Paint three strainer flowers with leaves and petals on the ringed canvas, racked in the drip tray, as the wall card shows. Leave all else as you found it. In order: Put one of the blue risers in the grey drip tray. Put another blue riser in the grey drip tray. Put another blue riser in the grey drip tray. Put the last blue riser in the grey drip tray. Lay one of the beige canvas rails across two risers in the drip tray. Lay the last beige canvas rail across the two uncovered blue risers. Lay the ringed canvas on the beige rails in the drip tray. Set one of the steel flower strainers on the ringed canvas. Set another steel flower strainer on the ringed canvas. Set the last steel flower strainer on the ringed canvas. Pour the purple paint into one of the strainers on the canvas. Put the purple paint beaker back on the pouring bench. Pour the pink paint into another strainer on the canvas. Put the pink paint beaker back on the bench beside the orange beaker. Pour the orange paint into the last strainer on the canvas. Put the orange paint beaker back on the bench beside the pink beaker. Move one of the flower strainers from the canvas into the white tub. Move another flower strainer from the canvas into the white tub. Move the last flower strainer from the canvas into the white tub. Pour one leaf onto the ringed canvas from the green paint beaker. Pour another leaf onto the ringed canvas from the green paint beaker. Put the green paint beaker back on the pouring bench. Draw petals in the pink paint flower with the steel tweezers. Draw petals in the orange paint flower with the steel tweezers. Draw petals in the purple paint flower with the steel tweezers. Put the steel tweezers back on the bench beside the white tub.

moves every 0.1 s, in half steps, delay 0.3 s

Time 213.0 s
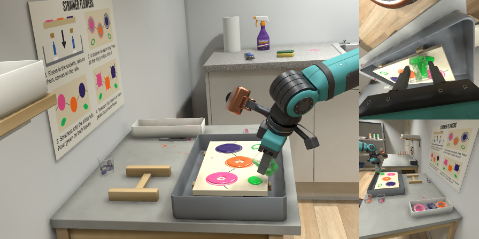C517 R546614510472587540449522417047

hold
hold
hold
hold
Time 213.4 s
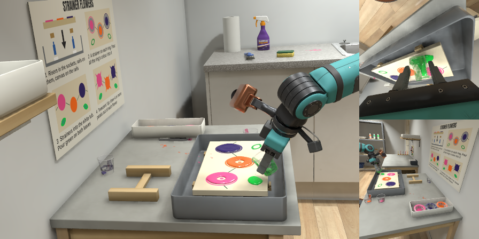C517 R545614510470586540448521417047

hold
hold
R504480516
R509464534501498501500
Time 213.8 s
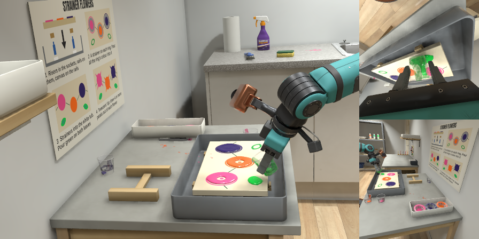C517 R545614510470586540448521417047

R516464566501496501500
R520478593500492500500
R523490610500492500500
R524496615500490500500
